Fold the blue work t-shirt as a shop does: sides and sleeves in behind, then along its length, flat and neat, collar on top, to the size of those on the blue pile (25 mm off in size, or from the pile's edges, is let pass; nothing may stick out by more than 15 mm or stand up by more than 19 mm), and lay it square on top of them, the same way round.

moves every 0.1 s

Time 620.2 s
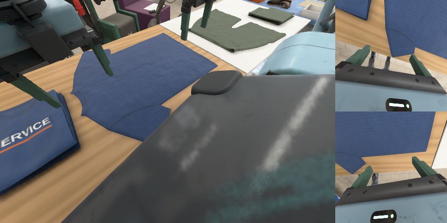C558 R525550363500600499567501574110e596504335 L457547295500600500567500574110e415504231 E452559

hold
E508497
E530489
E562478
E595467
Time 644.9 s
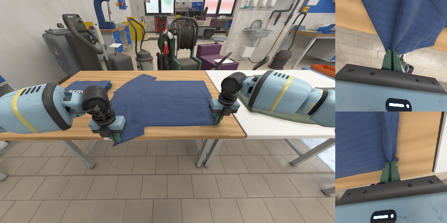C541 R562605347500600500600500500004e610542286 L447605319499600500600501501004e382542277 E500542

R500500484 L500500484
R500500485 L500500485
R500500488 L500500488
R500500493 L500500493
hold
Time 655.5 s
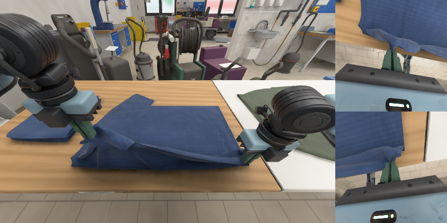C541 R563589292500600500600500501004e634535260 L448564296500600500600500500004e377524269 E500542

R501500492 L500500493 B507500500
R500500492 L500499493 B507500500
R499500494 L500500494 B506500500
R500500496 L500500496 B505500500
L500500496
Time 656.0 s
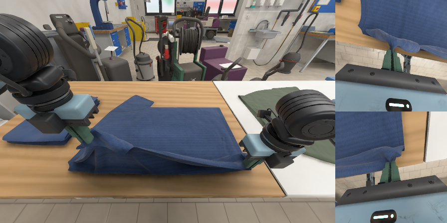C542 R563589288500600500600500501004e635535258 L448564293500600500600500500004e376524268 E500542

R500500497 B502500500
L500500498
hold
hold
hold
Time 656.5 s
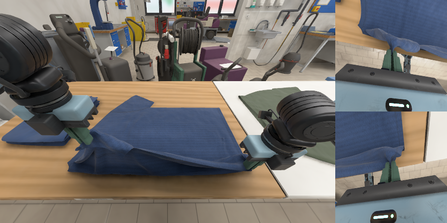C541 R563589288500600500600500501004e635536258 L448564292500600500600500500004e376524268 E500542

hold
hold
hold
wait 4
R500500501498500500500 L500502503498500500500
R500501502496500500500 L500504506496500500500
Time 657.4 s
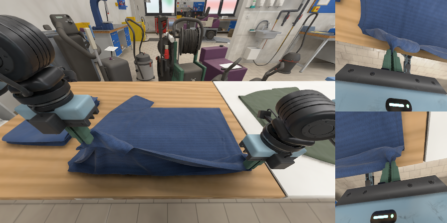C541 R563589288500600498600500501004e635536259 L448564293500600498600500500004e376524268 E500542

R500502504495500500500 L500506509495500500500
R500502504494500500500 L500506510495500500500
R500502504493500500500 L499507511494500500500
R500503504493500500500 L499508511493500500500
R500503504492500500500 L500509512493500500500
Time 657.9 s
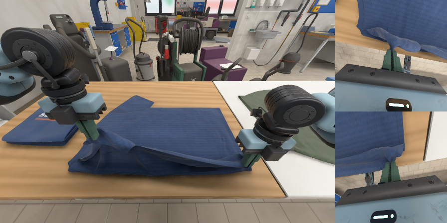C541 R563591290500599486600500501004e633536262 L448568299500599486600500500004e379527272 E500542

R500503505492500500500 L500509512493500500500
R500503506492500500500 L500510513492500500500
R501503505491500500500 L500511514492500500500
R501504505490501500500 L499512514492500500500
R500504505491500500500 L499513514492500500500
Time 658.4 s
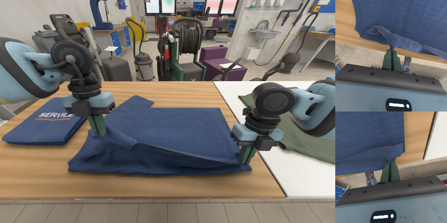C541 R563593293500595469600500500004e629538267 L448574306500596471600500500004e384531278 E500542

R500504505491500500500 L500514515492500500500
R500505506491500500500 L500514515492500500500e512506511
R500505506491500500500 L500515514492500500500e512501510
R500505506491500500500 L500516514493500500500e514498511
R500505505491500500500 L500516514493500500500e515501511
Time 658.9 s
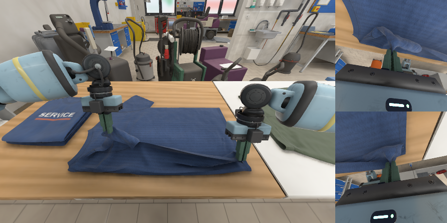C541 R563595296500588453600500500004e625540273 L448582314500590457600500500004e391533284 E500542

R500506505491500500500e490502510 L500516514493500500500
R501506505491500500500 L500516514493500500500
R500505506492500500500 L500516513493500500500e519504512
R500507504492500500500 L500518511493500500500e518507511
R500505504492500500500 L500515512494500500500e518508510
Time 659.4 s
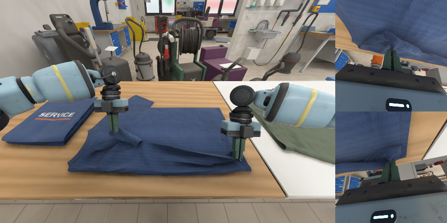C541 R563598299500579439600500500004e619543278 L448591321500584445600500500004e400536289 E500542

R500505504493499500500 L500515511495500500500
R500506504494499500500 L500515510495500500500
R500506503494500500500 L500515508495500500500
R500505503494500500500 L500514508496500500500
R500504503495500500500e492501506 L500512507496500501500
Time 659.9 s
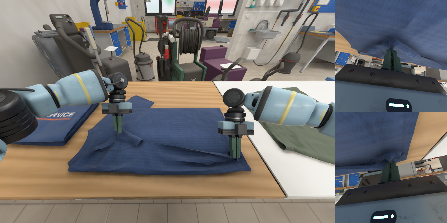C541 R563601301500572430600500500004e615546282 L448599326501578438600500500004e409542294 E500542

R500504502496500500500e493498505 L500510506497500501500
R500502501498500500500 L500507503
R500501500
L500500500500500500500
hold
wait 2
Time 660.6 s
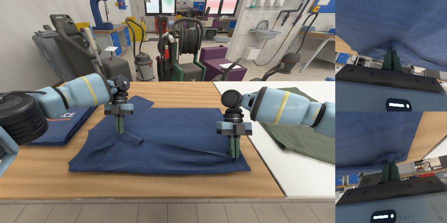C541 R563602301500570428600500500004e613546283 L448602328500577436600500500004e413545295 E500542

hold
hold
R500498499 L499495497
R501495498 L499489495501500500500
R500492496 L500484493503500499500
R500492495e502491499 L501483491503500499500e485485495
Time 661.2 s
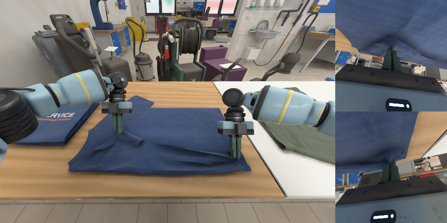C541 R563600300500570428600500500004e614545283 L448597325500579438600500500004e409542294 E500542

R500492495e502488499 L500482490503500500500e487479494
R500491495e502489498 L500481489503500500500e486479493
R500490494e504492497 L500480488503500500500
R501491492e504495497 L499481486503500500500
R500491492 L500480485503500500500
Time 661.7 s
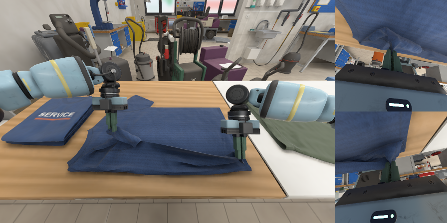C541 R564594296500570428600500500004e616540281 L448586318500582443600500500004e401532289 E500542

R500490492 L500478484503500500500
R500491491499500500500 L500481482503500500500
R500490491 L500481482504500499500
R500490489 L500482481504500499500
R500490488 L500483481504500500500
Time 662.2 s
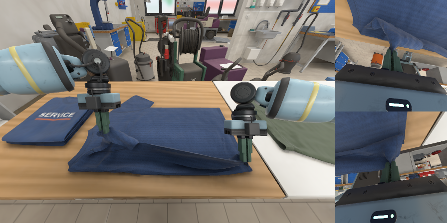C541 R564589291500569428600500500004e619537279 L448576308501586449600499500004e392526283 E500542

R500491488 L500483480504500500500
R500492488 L500484479504500500500e487487486
R500494488 L500485477504500500500
R500497488 L500486476504500500500
R500499488 L500488476504500500500
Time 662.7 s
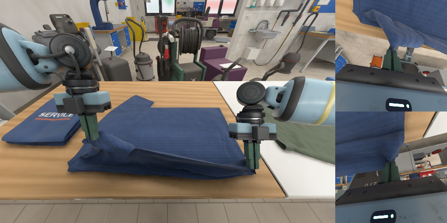C541 R564586284500569428600500500004e622536275 L448567296501590457600500500004e385520276 E500542

R500499487 L500490475504500500500
R500499487e506495494 L500492473
R500500488e504496495 L500493471e491494488
R500500489 L500494470e490496488
R500501489 L501495470e490501490
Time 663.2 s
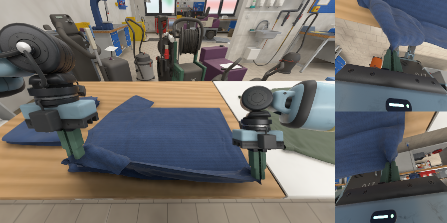C541 R564586278500569428600500500004e625535272 L448564280500591459600500500004e379518269 E500542

R500502490 L500498473
R500502492 L500501476
R500502493 L500503479
R500502494 L500505482
R500502496 L500503490500500500500
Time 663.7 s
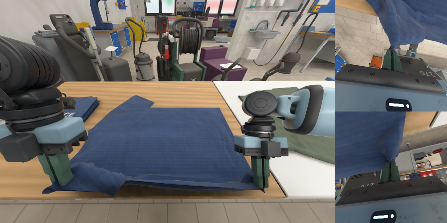C541 R564587274500569428600500500004e627536270 L448565269500591459600500500004e375519265 E500542

L500501497
hold
hold
hold
hold
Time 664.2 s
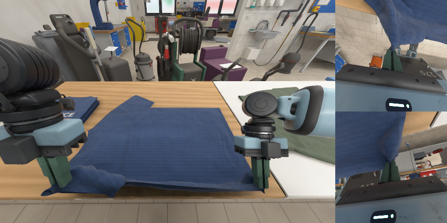C541 R564587274500569428600500500004e627536270 L448565268500591459600500500004e375519265 E500542

hold
hold
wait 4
R500500502 L500500504499500500500
R500500503499500500500 L500501508498500500500
R500500504 L501501510497500500500
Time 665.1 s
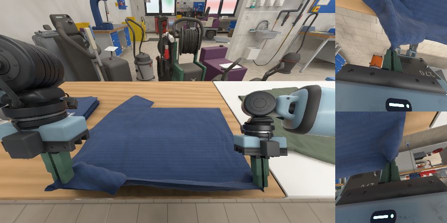C541 R564587275500569427600500500004e627536271 L448565271500590457600500500004e375520266 E500542

R500501504499500500500 L501502511497500500500
R500501505498500500500 L500502512497500500500e506499506
R500501505 L500503513496500500500
R500501505498499500500 L500503514496500500500
R500502506 L500505515496500500500
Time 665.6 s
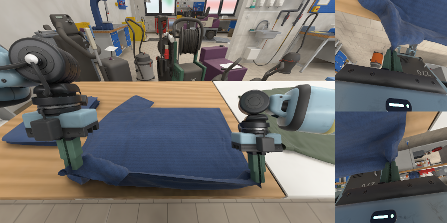C541 R564588277501566425600500501004e625537273 L448566278501587451600500500004e378521269 E500542

R500502506498500500500 L500506516497500500500
R500502506 L500508516497500500500
R500502506498500500500 L500510516496500500500
R500502506498500500500 L500512516496500500500
R500503506498500500500 L500513517497500500500e509506510
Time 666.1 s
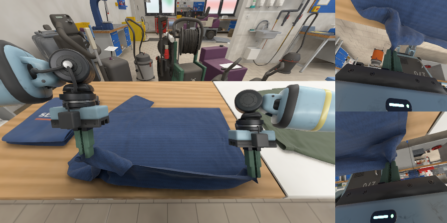C541 R564589281500564423600500500004e623538275 L448572287501583445600499501004e382525275 E500542

R500504506498500500500 L500515517497500501500e509506510
R500504506498500500500 L500516517496500501500e510508511
R500504506498500501500 L500516517496501500500e511507511
R500504505498500501500 L500516518497500500500
R500504506498500500500 L500516518497500500500
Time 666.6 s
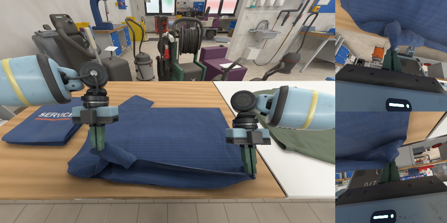C541 R563591284500561421600500500004e621540277 L448580296500579439600500500004e388528280 E500542

R500505506498499500500 L500515518497500500500
R500505506498500500500 L499516517498500500500
R500505506498500500500 L500516517498500500500
R500505506 L500515517498500500500
R500505506499500500500 L500515517498500500500
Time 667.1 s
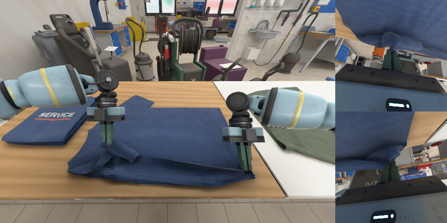C541 R563594287500558419600500500004e618542280 L448588306500576435600500500004e394534286 E500542

R500505506 L500514516498500500500
R500505505499500500500 L500514515
R500504505 L500513514499500500500
R500504505499500500500 L500513513499500500500
R500504505 L500512512499500500500e513505507
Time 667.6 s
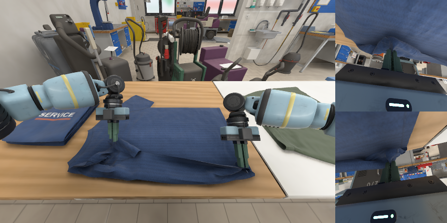C541 R563596290500556417600500500004e616544281 L448596314500574433600500500004e401540290 E500542

R500504504 L500510511499500500500
R500503503 L500508509499500500500
L500506505
R500501501
hold
hold
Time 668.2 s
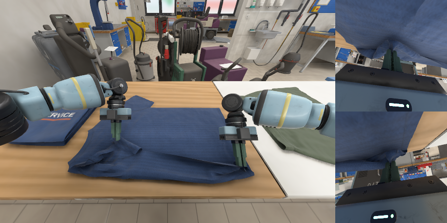C541 R563598291500556417600500500004e614544282 L448599317500573432600500500004e405542292 E500542

hold
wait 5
R500500502 L499500502
R501501505499500500500 L499500505
R500501507 L500501507
R500501508 L500501508
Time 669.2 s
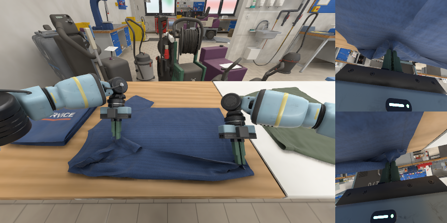C541 R563598293500556417600500500004e613545283 L448599319500573432600500500004e406542293 E500542

R500501508500499500500 L500501508
R500502508 L500501508
R500502507e494496504 L500500507
R500501506e494492504 L500500506
hold
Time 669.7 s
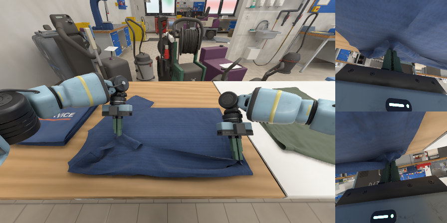C541 R563599297501556417600500501004e610544286 L448599323500573432600500500004e410543294 E500542

L499501501
hold
L500500500499500500500
hold
hold
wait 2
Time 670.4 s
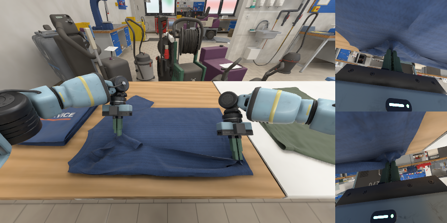C541 R563599297501556417600500501004e610544286 L448599323500573431600500500004e411543294 E500542

R500500500500500500532 L500500500500500500532
hold
hold
hold
hold
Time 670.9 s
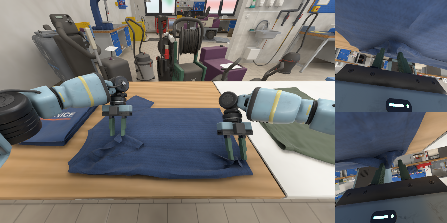C541 R563599297501556417600500501036e610544286 L448599323500573431600500500036e411543294 E500542

hold
R500500502 L500500501
R500500508502500500500 L500499506502500500500
R500499515503500500500 L500499511503500500500
R500498520504500500500e489493507 L501498514503500500500
R501498521505500500500e488488507 L500498516504500501500
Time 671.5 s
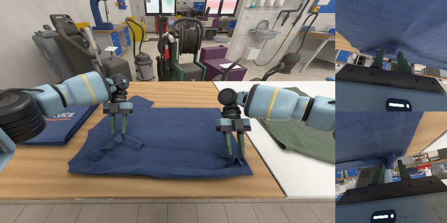C541 R563598303500559419600500500036e607542287 L448599327501575434600500500036e414543295 E500542

R500496521507500500500e491487504 L500496516505500501500
R500495520510500500500 L500494515506500500500
R500494518511500500500 L500494514507501500500
R500491518512500500500 L500491514508501500500
R500489518512500500500 L500489513508500500500
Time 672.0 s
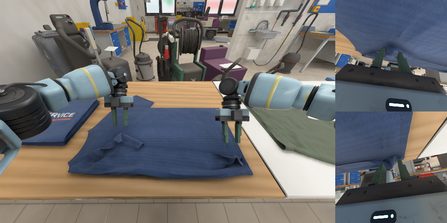C541 R563595313500572431600500500036e605537288 L448596335500582443600500500036e417540296 E500542

R500488517512500500500 L500488512509500500500
R500488517513500500500 L500488512509500500500
R500488518513500500500 L500488512509500500500
R500489519513500500500 L500488513509500500500
R500490519513500500500e502487496 L500489513509500500500
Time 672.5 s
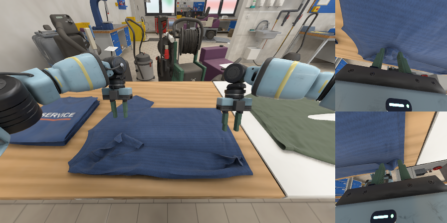C541 R563589323500586450600500500036e606531287 L448589342500591458600500500036e416534295 E500542

R500491519512500500500 L500490512509500500500
R500491519512500500500 L500490511509500500500
R500491518511500500500 L500491511509500500500
R501491517511500500500 L500491510508500500500
R500492516510500500500 L500492509507500500500
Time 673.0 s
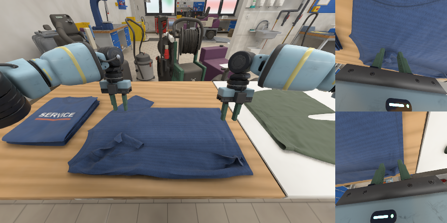C541 R564584333500595470600500501036e607526285 L448584348499596473600500500036e413530294 E500542

R500493514509500500500 L500493508507500500500e496491497
R500494513508500500500 L500494507506500500500e496491496
R500495511507500500500 L500494506505500500500
R500497506 L500497503503500500500
hold
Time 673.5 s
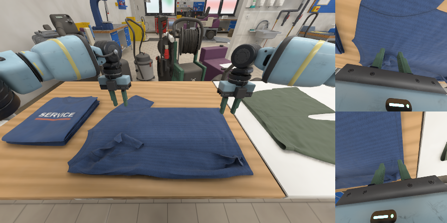C541 R564580339500598482600500501036e607524285 L448580351499598483600501500036e412526293 E500542

hold
hold
R499501492501500500491 L501500492501500500514
R499501483e512496491 L501500483
R499500477501500500491e515494488 L501500477502500500500
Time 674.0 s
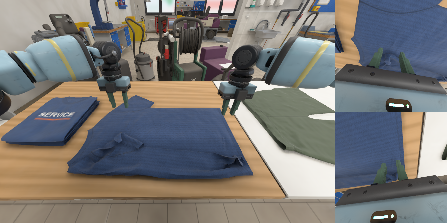C541 R563581336500599483600500501027e609523282 L448581348499599484600501500050e407525291 E500542

R499501474 L502501475503500499500
R499503472500501500491 L502503472503499499500
R499504470500501500500 L502505469502499500500
R499505468501500500500 L502505468502500500500
R499506467e517500484 L502505467503500500500
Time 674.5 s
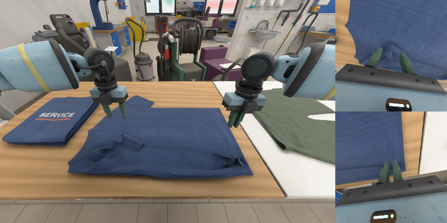C541 R563583320500599485600500500011e619523275 L449583332500599489600500500050e394524284 E500542

R499507467501500500500e515499484 L502506466503500500500e479497485
R499508467 L502508466503500499500e483496486
R500509467500500500503 L502508468503500499500e484499487
R500509467500500500500 L502510468503500500500
R499510469500500500495 L502511469502500500500
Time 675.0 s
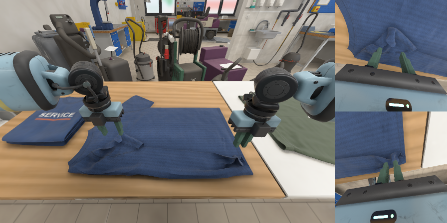C541 R563587302501599486600500500014e627524267 L450587314500600495600500500050e384523276 E500542

R499513471 L501513471502500500500
R500515474 L501514474502500500500
R500515476 L501515477502500500500
R500514479 L501514480502500500500
R500512484 L501511484e497501497
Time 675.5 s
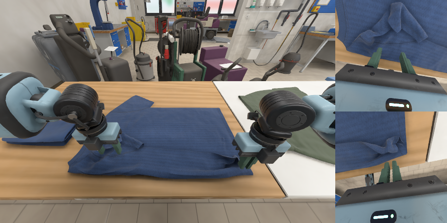C541 R563595288501599486600499500008e631528263 L451595300500600500600500501050e379527273 E500542

R500507491 L500506491
hold
hold
hold
R500503500501500500500e499497500 L500505500
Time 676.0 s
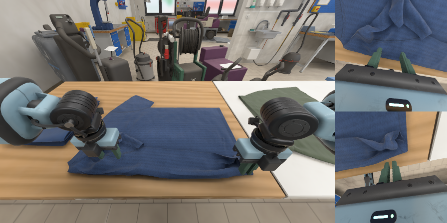C541 R563596286500599486600500500008e632529262 L451596298500600500600500501050e379526272 E500542

R500505500 L500510500
R499506500501500500500 L499511501
R499506500501500501500 L499510501
R500507500502500501500 L500511502
R500507500502500500500 L500510502
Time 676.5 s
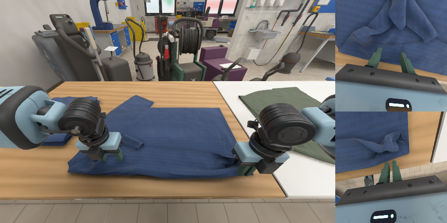C541 R562600286500599489600500500008e632529262 L451602298500600500600500501050e379529273 E500542

R500507500502500500500 L500509505
R500507501 L499509509
R501507502502500500500 L500507513
R501506503502500500500 L500503515
R501506504502500500500 L500501515
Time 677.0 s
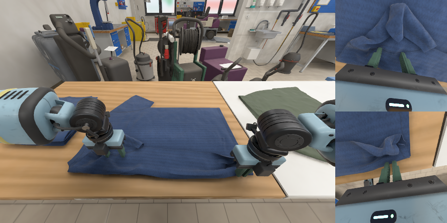C541 R563603287500600492600500500008e632531262 L450605304500600500600500501050e381531275 E500542

R501505506503500500500 L499501515
R502504508 L499501517
R502502509502500500500 L500500518e506497505
R502501511 L500500518
R503500511502500500500 L500500518
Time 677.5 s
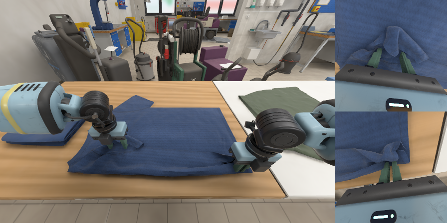C541 R564605292500600496600500500008e632532262 L450605313500600500600500501050e384531278 E500542

R503501512 L500500519
R503501513501500500500 L499500519
R503501514502500500500 L499500520
R504500514 L499500520
R504500514501500500500e497497503 L499500520
